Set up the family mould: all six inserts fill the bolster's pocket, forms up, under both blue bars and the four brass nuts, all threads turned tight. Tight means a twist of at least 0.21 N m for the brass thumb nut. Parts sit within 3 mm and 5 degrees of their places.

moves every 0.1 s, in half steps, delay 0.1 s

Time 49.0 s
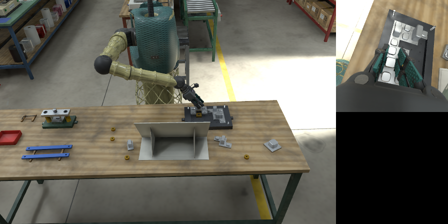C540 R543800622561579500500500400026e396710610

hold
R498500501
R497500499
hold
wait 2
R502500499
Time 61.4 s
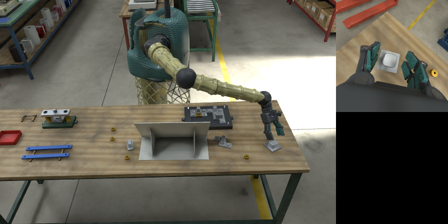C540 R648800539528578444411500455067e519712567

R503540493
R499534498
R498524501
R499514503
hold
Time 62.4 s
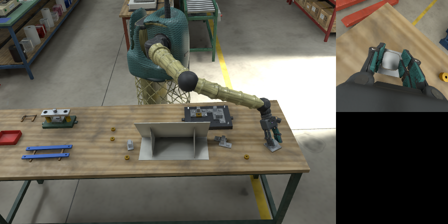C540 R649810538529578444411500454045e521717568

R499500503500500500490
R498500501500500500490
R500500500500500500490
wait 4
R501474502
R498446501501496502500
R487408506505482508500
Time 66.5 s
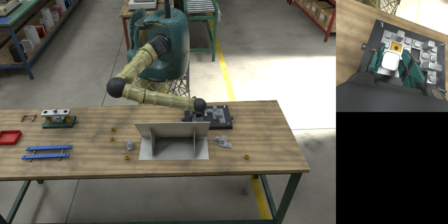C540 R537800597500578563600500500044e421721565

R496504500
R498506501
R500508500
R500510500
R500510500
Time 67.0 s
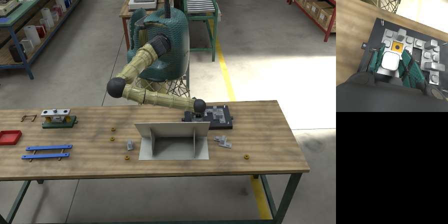C540 R537802597500578563600500500044e422721565

R497508499
R496508498
R497510495
R498508494498500501500
R501498497
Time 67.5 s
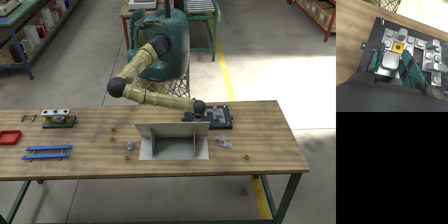C540 R536804598500578563600500500044e422721565

R500498496
hold
hold
hold
hold
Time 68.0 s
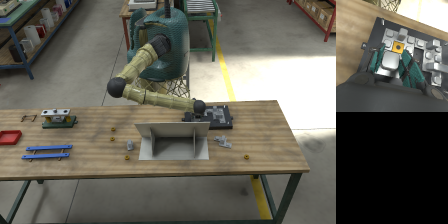C540 R536803598500578563600500500044e422721565

R498502494501500502500
R499504491507502500500
R498508489510502501500
R498510489508502502500
R500500500497500499500
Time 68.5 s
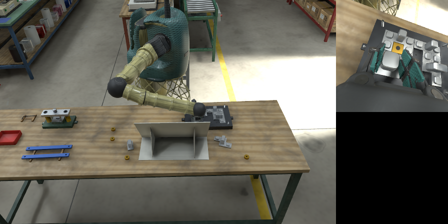C540 R536803597500573568600500500044e423721564

hold
hold
hold
hold
hold
hold
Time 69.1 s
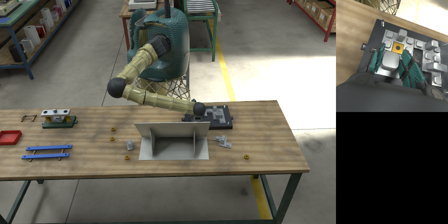C540 R536803597500574567600500500044e422721565

R501504497503500501500
R501508494506500501500
R501512494
R500514496
R501500497500500500500
hold
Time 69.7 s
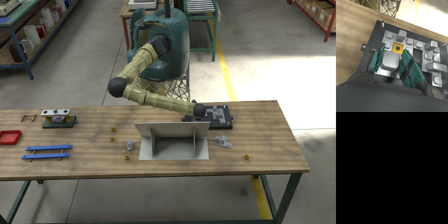C540 R536803597500572569600500500044e423721564

hold
R501500497
hold
hold
R500502496497500502500
R498506494
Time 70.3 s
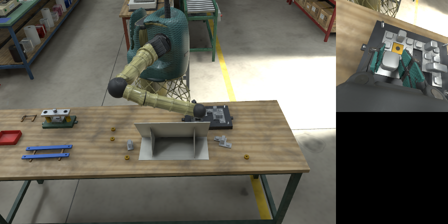C540 R536803597500572570600500500044e423721564

R500510493
R500512493497500502500
R500514493
R499516491
R501500497500500500500
R500500496498500501500
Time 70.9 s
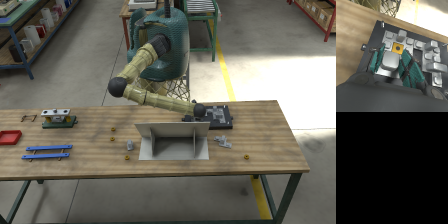C540 R536803597500572569600500500044e423720564

hold
hold
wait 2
R498500494
R500500496497500502500
R500502500
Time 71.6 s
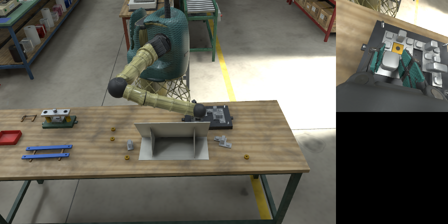C540 R536803597499572569600500500044e423721564

R499504498
R499506498
R500508496498500501500
R498510494
hold
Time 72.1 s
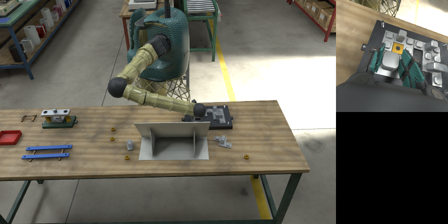C540 R536803597499573569600500500044e423721564

hold
R498508494
R500504496
R500500496
R499500498
R500500500
hold
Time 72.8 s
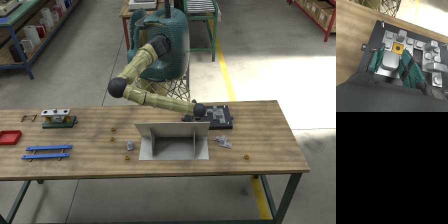C540 R536803597500573569600500500044e423721564

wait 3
R498496501
R499496503
R499494506
R500494507
hold
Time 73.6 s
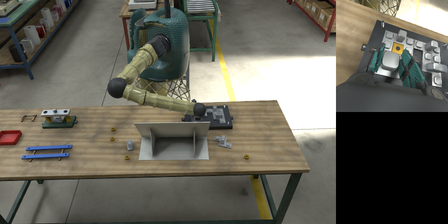C540 R536803598499573568600501500044e423721564

hold
R499498506
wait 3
R499500506
R499504506
R499506503
R499506503
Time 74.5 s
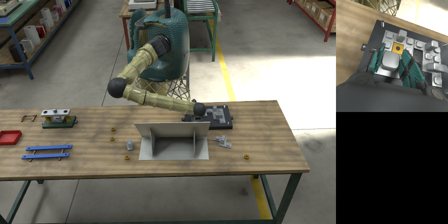C540 R536804597499573568600501500044e423721564

hold
hold
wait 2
R499502503
R499504498
R500504496
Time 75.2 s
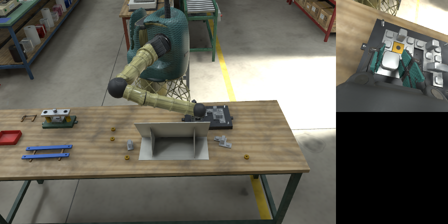C540 R536804597499573568600501500044e423721564

R500502496
hold
hold
hold
R500498500500500500500
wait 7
R501498502500500500510
hold
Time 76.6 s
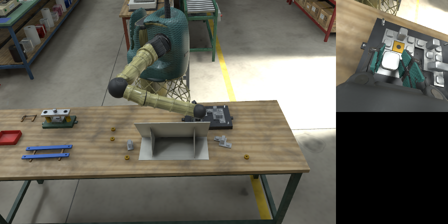C540 R536805597499573569600501500044e424721564

hold
hold
hold
hold
R500478500498500501500
R501454497495504503500
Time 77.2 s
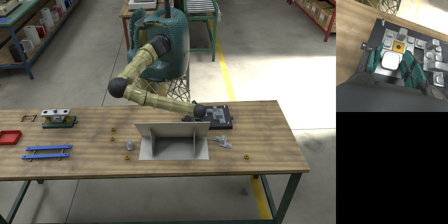C540 R536804597499573569600501500055e424720564

R506436491482522516500
R515434483469542532493
R526446474456556535500
R534462468451562532500
R533474467450568523500
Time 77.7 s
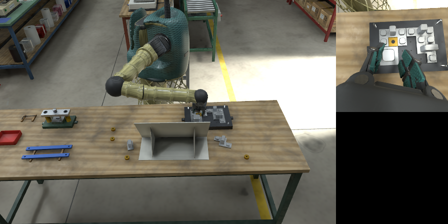C540 R541789591502590543589518459048e421718565

R531480463453572516500
R533484462456576509500
R535488463460578504500
R537492464467580500500
R535494466473582496500
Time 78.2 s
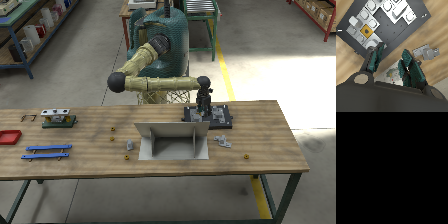C540 R550785580509600501538498407048e426710564

R534496464478584493500
R534496464484586489500
R534500464488586489500e542480492
R533502462490586488500e545476492
R533504462491586489500e557472492
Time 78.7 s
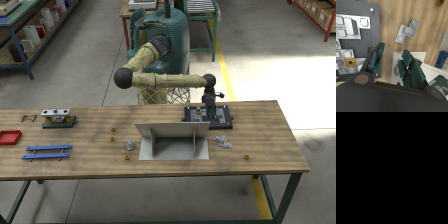C540 R558784571509598481467485407048e435704562

R535504463491586489500
R537510464489586490500
R535512463485586491500
R534516461479586490500
R534522461474582489500
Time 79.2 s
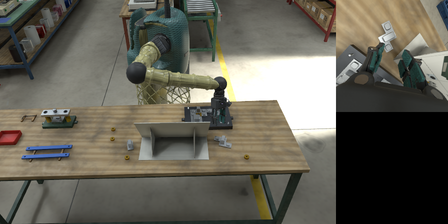C540 R567787560497594467410483461048e453695560

R534532461467578486500
R534540464463572483500e597500502
R523542476467556483500
R511540488474538486500
R502524496485518491500
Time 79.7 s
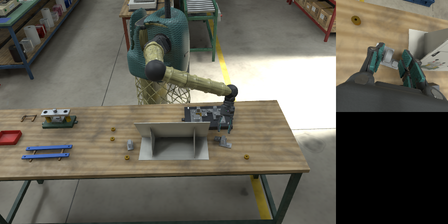C540 R575796551482583448403496526048e478693561

R500508500
R499498503499500498500
hold
hold
hold
R500498500
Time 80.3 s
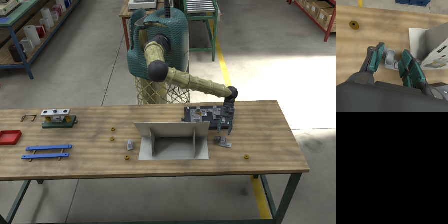C540 R575798551482582445405500530048e481694561

hold
R499498498
hold
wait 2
R495514492
R491530482
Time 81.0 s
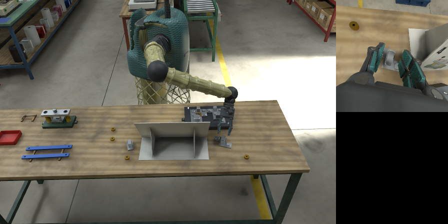C540 R575798551482582445405500530048e481694561

R492542484
R495544492502500499500
R498536497
R500524500
R499514503
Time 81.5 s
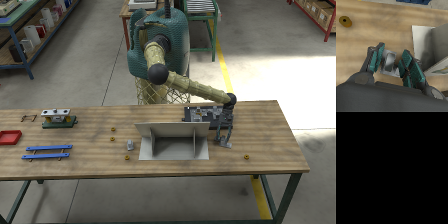C540 R573808547482582446405500531048e482698560

hold
hold
R501498502500500500460
R501498502500500500460
R501498502500500500460
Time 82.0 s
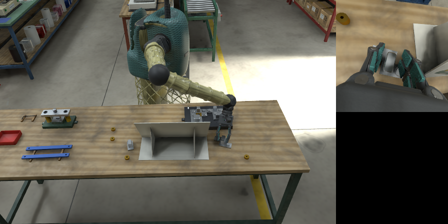C540 R573810547482582446405500530043e482699560

R501498502500500500476
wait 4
R498498501
R498494501
R501474502
R500444504502496499500
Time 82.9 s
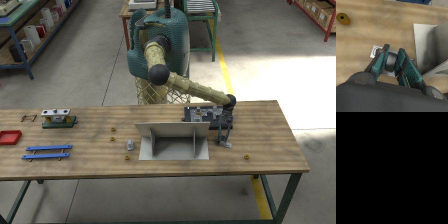C540 R573810547483582446405500530024e482699560

R497410509509478496500
R492388517517456494500
R481388534518436491500
R473402546514424489500e332532506
R462424563506418494500
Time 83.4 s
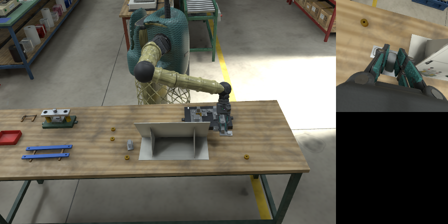C540 R572787551502588452400503501024e459694560

R451442579497414502500
R444466591492412510500
R440484596489412516500
R443508592493414512500
R444524591500416504500
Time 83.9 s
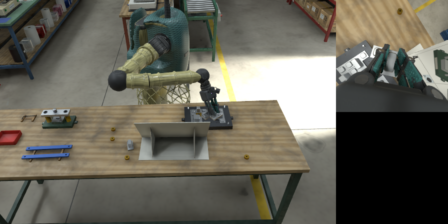C540 R559774572532588465429497430024e423711565

R450538580504424495500
R457548570504434488500
R464556562505444482500
R474558545502458484500
R485556524500472488500
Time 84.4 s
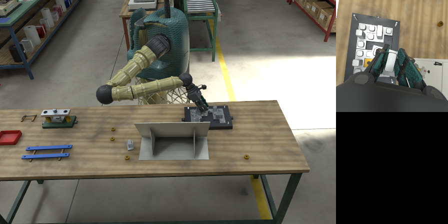C540 R545786593553584495491500400024e394748581

R493538512498486494500
hold
R499500503500498500500
hold
R500498500500500500500
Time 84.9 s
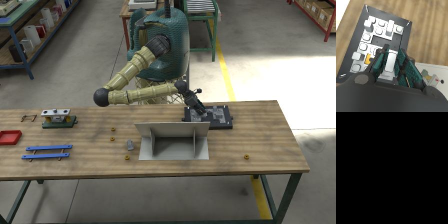C540 R544792595557582500500500400024e391751584

R501498502
R515498509
R535498518
R551500524
R558502527
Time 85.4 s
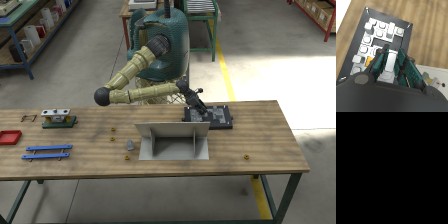C540 R549793597557582500500500400024e399741577

R545514521
R523526514
R507530507
R501526502
R500514500
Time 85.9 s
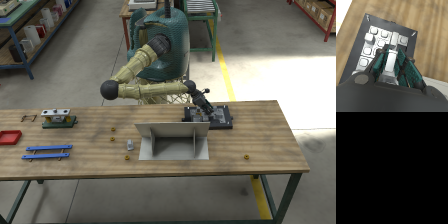C540 R557799601557582500500500400024e411727569

R499504503
hold
hold
hold
hold
hold
